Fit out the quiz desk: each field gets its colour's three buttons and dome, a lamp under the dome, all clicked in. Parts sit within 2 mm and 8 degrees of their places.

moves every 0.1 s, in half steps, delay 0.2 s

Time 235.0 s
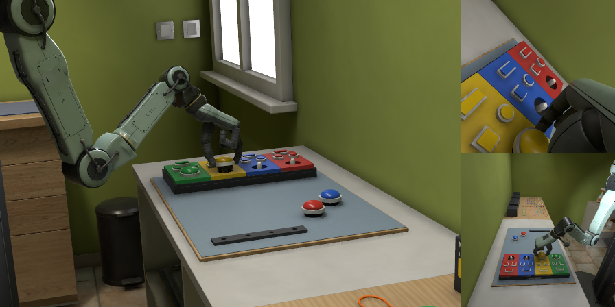C513 R488622743504598483597500525029t519523649i520587650m508554576r487551567e403608691

R501506498512500503500
R502506494521500506500
R503504490527500508500
R502500492519500505500
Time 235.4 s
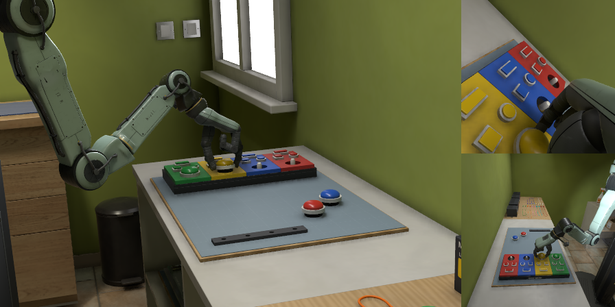C513 R488624743503599490597500525029t519523648i520587650m508554576r487551567e401609689

R501500498
hold
hold
Rt503519497i502481496
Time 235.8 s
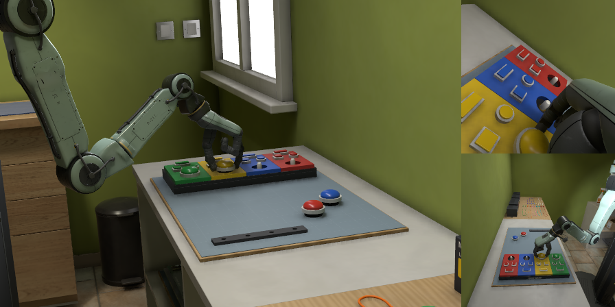C513 R488624742500600501597500525029t519523648i520587650m508554576r487551567e400609685

Rt501507499i501493499
R500502500t499500500i500501500
Rt499500500
Rt500499500
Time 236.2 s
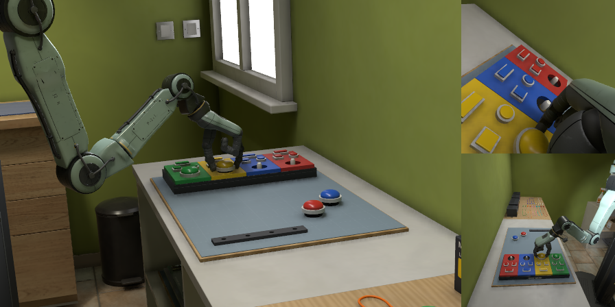C513 R488624742500600501597500525030t520522649i520588650m508554576r487551567e400609685

Ri500501500
Rt500498500i500503500
Rt500494500i500508500m500499504r500499504
Rt501493500i500510500m500498508r500498506
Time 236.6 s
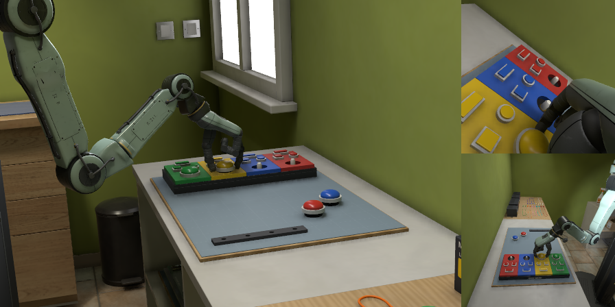C513 R488624742500600501597500525033t519520649i520590650m508554576r487551567e400610685

Rt501496500i500508500m500498509r500499506
Ri499502500m500500507r500499507
R500496500m500501505r500499506
R500486500i500498500r500499505
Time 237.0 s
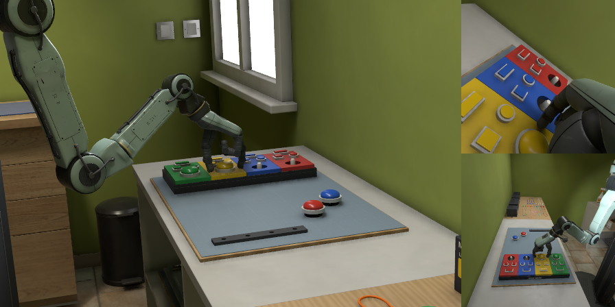C513 R488625742500600501597500525043t520514649i520600650m508551585r487550573e400610685

R498474499m500500502
R492468498499500502500i500499500
R485468496499500504500m500500501
R471474492497500510500
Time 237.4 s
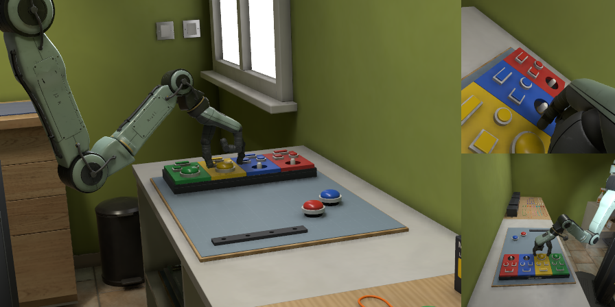C513 R488621742499600501597500525042t520514649i520598650m508552589r487548579e401609686

R461484489494500513500
R465492490495500511500
R473498492497500510500
R485508496
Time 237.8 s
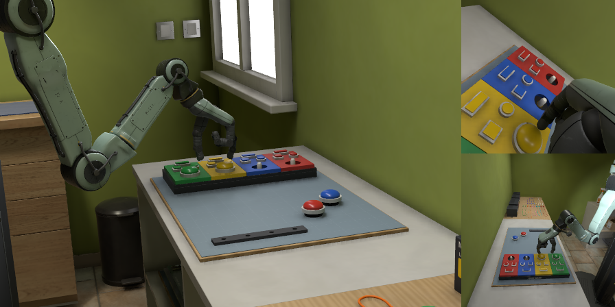C513 R481616740493600498597507525042t520514649i519598650m508552589r487548580e403609687

R497514497
R501520498
R502526499
R501536498
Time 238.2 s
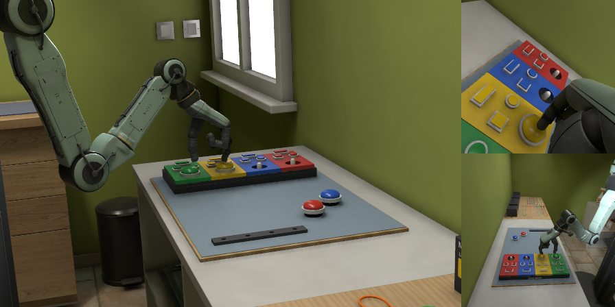C513 R478617739490600498596510525042t520514649i519597650m508552589r487548580e402609687

R501542498496500505500i500503501
R499542498
R499538498i500506501
R497524497i500508501
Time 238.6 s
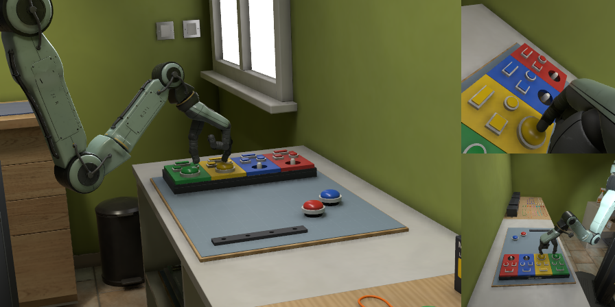C513 R479618740494600500597506525040t520514649i519593649m508552589r487548580e400609685

R494508498i500509501
R496494499i500509501
R498486499
R500486500i500502500
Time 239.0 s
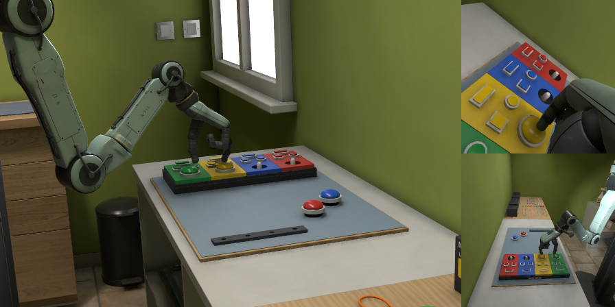C513 R478618739492600498596508525042t520514649i520597650m508552589r487548580e400610686

Ri500496500
R498498499
hold
R502498501t500497500i500502500
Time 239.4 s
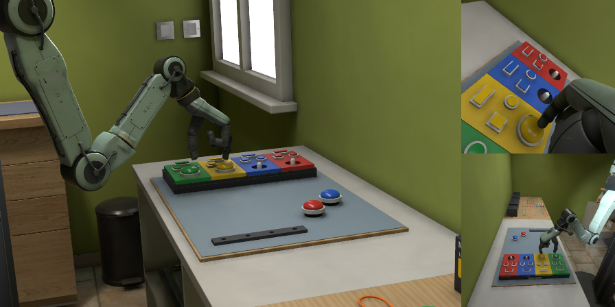C513 R478616739490599497596511525043t520514649i520600650m508552589r487548580e403609687

R510490494t500493500i500506500
R521484485t500490500i500509500
R544486469i500507500
R567492454501500498500
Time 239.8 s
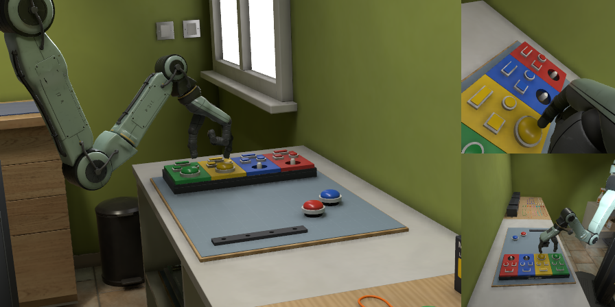C513 R479614738489599497596511525050t520509649i520603650m508552589r487548580e403608688

R582496444
R588498439501500496500
R588500437502500494500
R590500438
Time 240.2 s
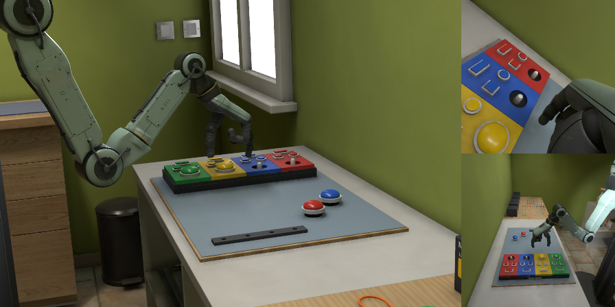C513 R494612728490599497596510525058t520504649i520608650m508552589r487548580e411606687

R590500438500502494500
R591500436500502492500
R588500437502500492500
R588500437502500494500
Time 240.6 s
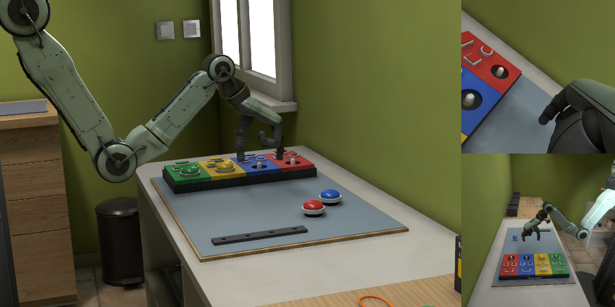C513 R514613714493600498597507525058t520504649i520608650m508552589r487548580e422603683

R588500437502500494500
R590502440500500494500
R590508440500502494500
R585518443502502494500
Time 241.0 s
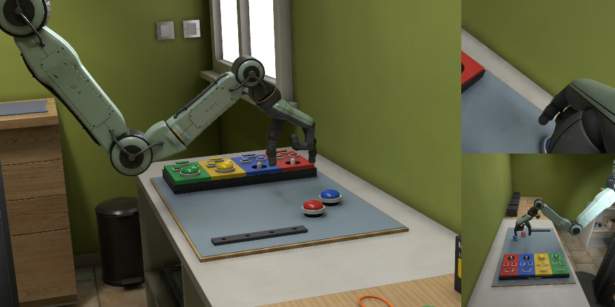C513 R534613700496600500597504526058t520504649i520608650m508552589r487548580e433598678

R569532453502500494500
R550544464
R528542481
R509530496
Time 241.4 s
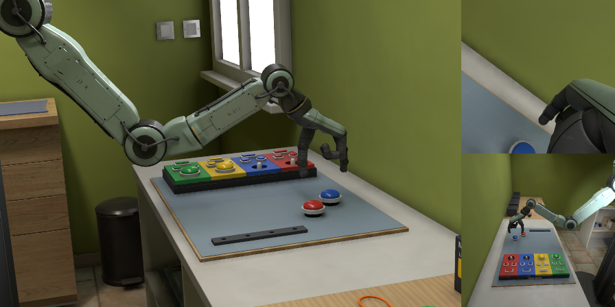C513 R551618689499600500597501525058t520504649i520609650m508552589r487548580e443591673

R501516502
hold
hold
hold
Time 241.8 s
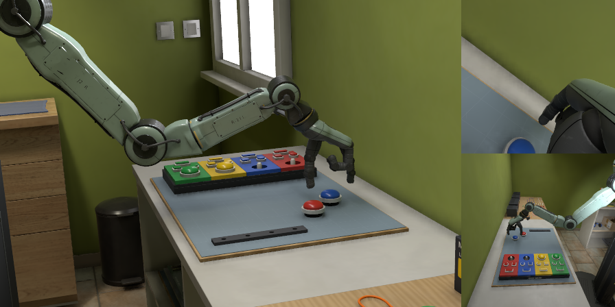C513 R554623687500600500597500525058t520504649i520609650m508552589r487548580e444590672

R500508500t500503500i500499500
R498518499t500505500i500497500
R498526501
R499530502t500504500i500497500
R500528500t500504500i500497500
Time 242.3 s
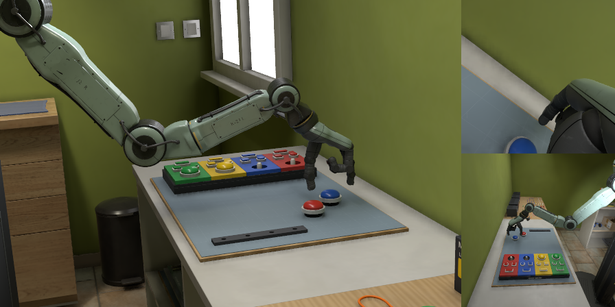C513 R554625687500600500597500525055t520506649i520607650m508552589r487548580e443591672

R500524500t500504500i500497500
R500518500t500504500i500497500
R500512500t500504500i500497500
R500506500t500504500i500497500
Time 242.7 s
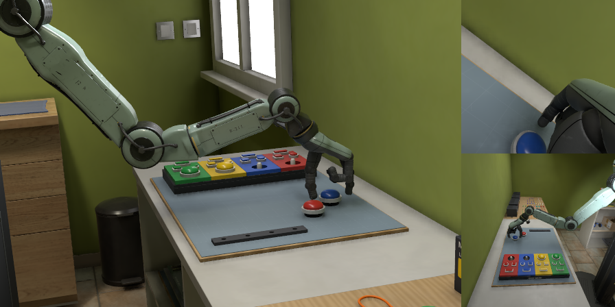C513 R554631687500600500597500525048t520511649i520603650m508552589r487548580e442592672

Rt500504500i500496500
Rt500504500
Rt500504500i500496500
Rt500504500i500496500
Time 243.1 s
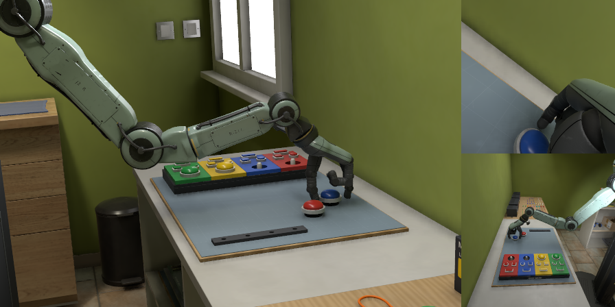C513 R554633687500600500597500525041t520516649i520599650m508552589r487548580e441592672

Rt500503500i500495500
Rt500503500i500495500
Rt500503500i500494500
Rt500504500i500494500
